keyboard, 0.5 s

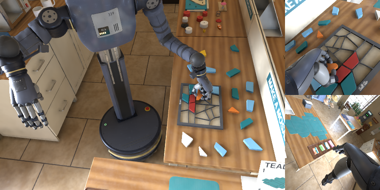R -395 573 440, 0 100 0, 36 0 -93, 96, tips 15 -12 123, 21 106 124, 4 106 125, -13 107 122, -28 104 102. L 217 958 756, -35 93 -9, -84 -27 47, 11, tips 17 -28 107, 18 -62 107, 6 -45 63, -10 -43 56, -22 -42 51. Base. Camera 978, -7 76 64, 100 9 0

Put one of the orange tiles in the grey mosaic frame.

L> a1 r1 s4 i2 q5 l3 x11
